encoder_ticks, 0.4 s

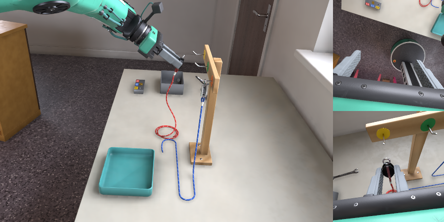R joints 96 -16 -117 65 -129 71 -75, 726 186 272, 81 -10 -58, -12 -99 0, 23. L joints -18 125 30 103 124 -90 27, 503 421 519, 0 0 -100, 0 -100 0, 110. Torso joints 741. Camera 587 -657 607, 12 85 -51, 99 -10 6
3145,1867,714,2786,575,2853,1194,23,1841,3469,2386,3215,3455,1029,2357,110,741

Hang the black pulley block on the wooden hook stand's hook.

3150,1871,716,2783,578,2844,1183,1,1841,3469,2387,3216,3455,1029,2357,110,741
